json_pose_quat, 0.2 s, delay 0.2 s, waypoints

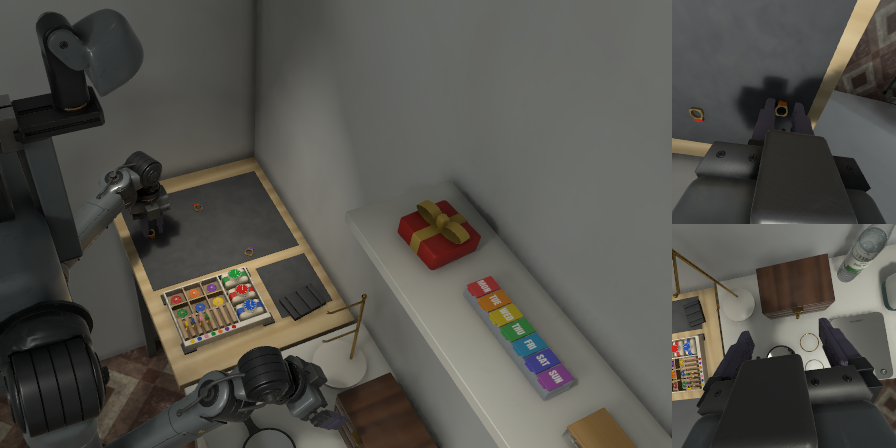R 441 -270 283, 59 0 -81, 0 -100 0, 94. L 326 454 46, 0 0 -100, -100 -4 0, 26. Base. Camera 86 -762 1382, 38 57 -73, 88 -46 10
{"right": {"position": [0.441, -0.270, 0.283], "rotation": [0.001, -0.951, -0.001, -0.308], "gripper": 0.094}, "left": {"position": [0.326, 0.454, 0.046], "rotation": [0.000, 0.721, -0.693, 0.001], "gripper": 0.026}, "base": [0.000, 0.000, 0.000]}

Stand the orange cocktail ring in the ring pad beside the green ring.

{"right": {"position": [0.441, -0.270, 0.282]}, "left": {"position": [0.326, 0.454, 0.044], "rotation": [-0.002, 0.721, -0.693, 0.003]}}
